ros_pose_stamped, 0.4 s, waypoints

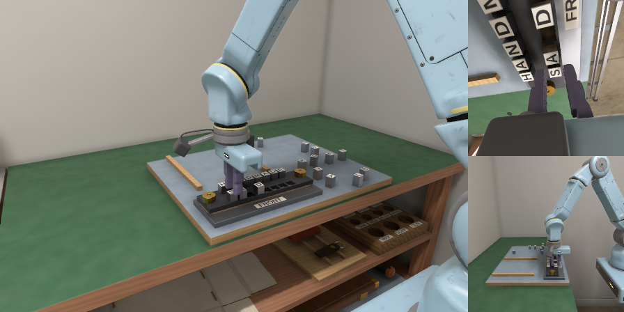R 471 109 74, 0 0 -100, -100 0 0, 21. Camera -37 391 363, 81 -46 -37, -50 -87 0
pose: {position: {x: 0.4713, y: 0.1086, z: 0.0743}, orientation: {x: -0.705, y: 0.709, z: 0.000, w: 0.001}}
gripper: {position: 0.0210}

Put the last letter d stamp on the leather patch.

pose: {position: {x: 0.5164, y: -0.0370, z: 0.0863}, orientation: {x: -0.797, y: 0.604, z: -0.001, w: -0.002}}
